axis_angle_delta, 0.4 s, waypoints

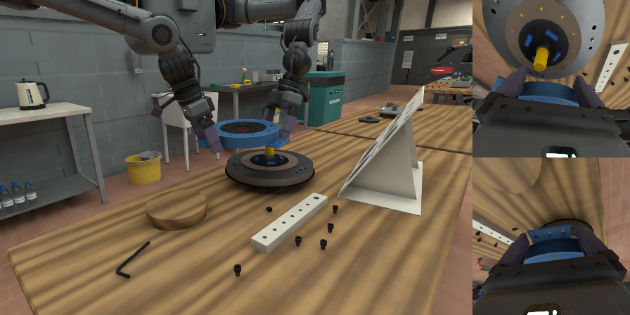R 420 -166 1012, 9 33 -94, -96 29 1, 94. L 477 28 1014, -10 -33 -94, 96 -28 -1, 94. Base. Camera 999 -581 1218, -71 62 -33, 67 75 -2

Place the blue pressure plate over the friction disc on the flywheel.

right position: -0.2 7.6 0.6; rotation: 0.34 -0.14 -0.93 6.3
left position: 1.0 5.0 0.3; rotation: -0.22 0.04 -0.97 6.5
